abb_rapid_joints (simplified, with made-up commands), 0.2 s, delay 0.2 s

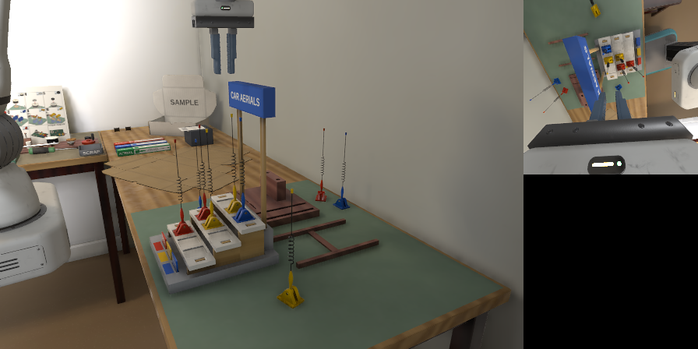R joints 25 10 92 4 79 -103, 494 -186 396, 1 6 -100, -98 22 0, 17. Torso joints 479. Base. Camera 159 -866 431, 50 80 -33, 85 -53 -1
MoveAbsJ [25.0,9.8,91.9,3.8,79.2,-103.2], v10, fine, tool0;
g_MoveTo 16.7;
Set_torso [479.1];
Set_base [0.0,0.0,0.0];

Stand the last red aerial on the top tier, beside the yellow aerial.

MoveAbsJ [20.8,19.6,78.6,7.8,82.3,-91.8], v300, fine, tool0;
Set_base [-0.1,0.0,0.0];
